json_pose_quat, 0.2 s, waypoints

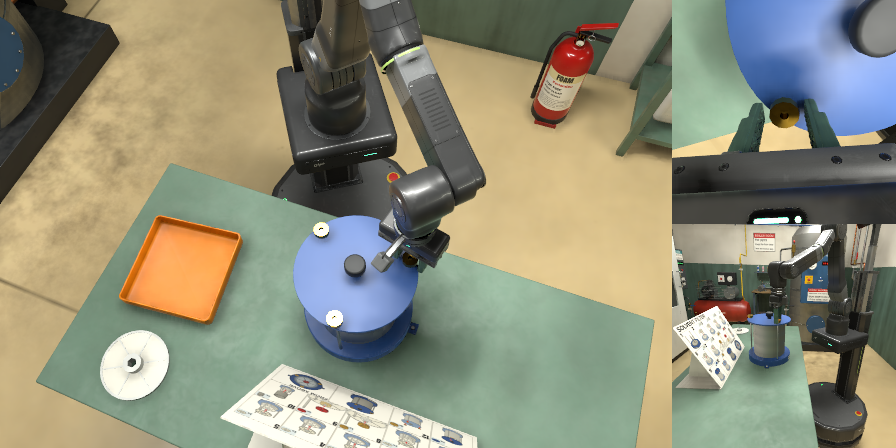R 546 46 245, 0 0 -100, -73 -69 0, 41. Base. Camera 917 -111 1170, -45 4 -89, 20 98 -6
{"arm": {"position": [0.546, 0.046, 0.245], "rotation": [0.001, -0.918, 0.396, 0.002], "gripper": 0.041}, "base": [0.000, 0.000, 0.000]}

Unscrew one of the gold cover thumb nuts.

{"arm": {"position": [0.546, 0.046, 0.246], "rotation": [-0.003, -0.787, 0.616, 0.004]}, "base": [0.000, 0.001, 0.000]}
